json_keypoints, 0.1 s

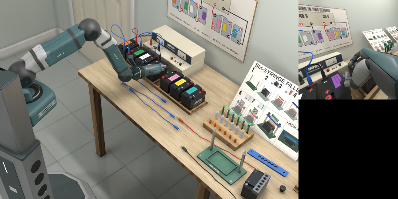R 700 -326 902, 87 9 -49, 24 -94 25, 11, tips 17 28 106, 18 66 108, 6 43 74. Base. Camera -800 -1076 2226, 64 35 -68, 49 -87 2
{"arm": {"points": [595.6, -337.2, 960.9, 695.7, -311.3, 898.0, 703.3, -340.8, 905.9], "thumb": [17.3, 28.2, 106.4], "index": [17.5, 65.9, 107.7], "middle": [6.5, 43.3, 73.7]}, "base": [0.0, 0.0, 0.000]}

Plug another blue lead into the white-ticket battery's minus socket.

{"arm": {"points": [572.6, -365.4, 975.1, 652.5, -350.0, 885.5, 663.1, -378.2, 895.7], "thumb": [17.3, 28.3, 106.4], "index": [17.1, 66.2, 107.4], "middle": [6.5, 43.6, 73.3]}, "base": [0.1, 0.0, -0.001]}
